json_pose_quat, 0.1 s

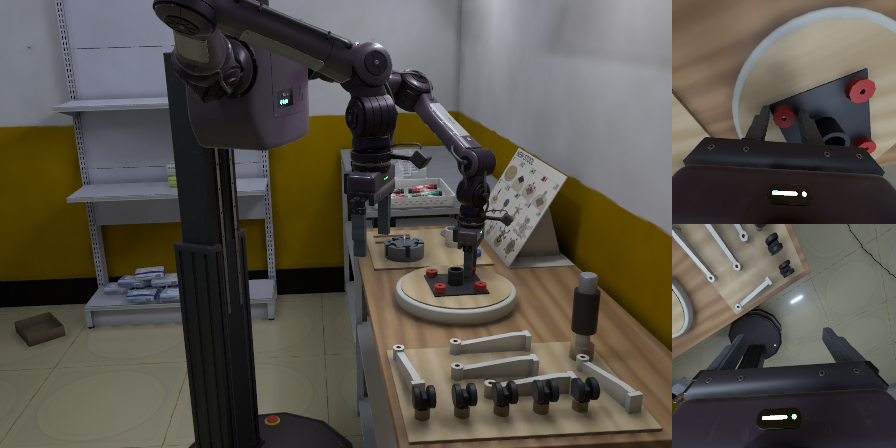R 442 -321 337, 0 0 -100, 0 -100 0, 110. L 498 268 63, -1 0 -100, -1 -100 0, 40. Base. Camera 798 -1302 693, -38 88 -30, 92 39 -3
{"right": {"position": [0.442, -0.321, 0.337], "rotation": [0.000, 1.000, 0.000, -0.001], "gripper": 0.110}, "left": {"position": [0.498, 0.268, 0.063], "rotation": [0.000, -1.000, 0.003, 0.003], "gripper": 0.040}, "base": [0.000, 0.000, 0.000]}

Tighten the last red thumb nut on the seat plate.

{"right": {"position": [0.443, -0.321, 0.337], "rotation": [0.001, 1.000, 0.000, -0.001]}, "left": {"position": [0.497, 0.267, 0.063], "rotation": [0.004, -0.971, -0.239, 0.002]}}
